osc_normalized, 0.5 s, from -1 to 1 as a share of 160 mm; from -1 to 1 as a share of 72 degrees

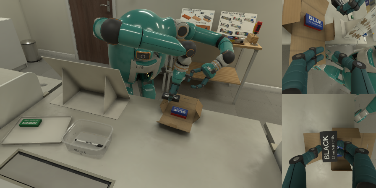R 450 17 891, -9 -10 -99, -77 64 0, 37, tips 0 -27 145, 12 27 147, -12 28 146. L 349 198 877, -7 -79 -61, -56 -48 68, 26, tips 0 22 146, 12 -21 146, -12 -21 146. Base. Camera 1037 -358 1345, -78 29 -56, 32 95 4

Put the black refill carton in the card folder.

[-0.004, 0.379, -0.436, -0.004, -0.004, -0.034, 0.65, 0.000, 0.000, 0.000, 0.000, 0.000, 0.000, 0.000, 0.000, 0.000, 0.000, 0.000, 0.000, 0.000, 0.000, 0.000, 0.59, 0.000, 0.000, 0.000, 0.000, 0.000, 0.000, 0.000, 0.000, 0.000, 0.000, 0.000, 0.000]
